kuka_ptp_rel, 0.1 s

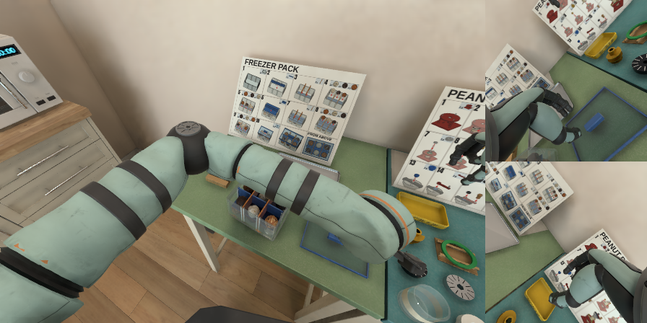R joints 133 103 -121 122 -119 66 -145, 470 -361 206, -2 1 -100, 99 -10 -2, 26, tips 12 13 105, 13 65 105, 5 37 62. L joints 97 9 -78 102 85 -112 134, 374 -158 85, 0 1 -100, -96 26 1, 29, tips 12 -18 104, 20 -60 105, 6 -61 105. Torso joints 234. Base. Camera 148 13 500, 68 15 -72, 19 -98 -3

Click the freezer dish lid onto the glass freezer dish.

R: PTP_REL {A1 -0.93, A2 0.32, A3 -0.17, A4 -0.96, A5 -0.61, A6 -0.82, A7 -0.12}
R: GRIP(25.8)
L: PTP_REL {A1 -1.25, A2 -0.52, A3 -0.79, A4 -0.53, A5 -2.34, A6 1.51, A7 -0.95}
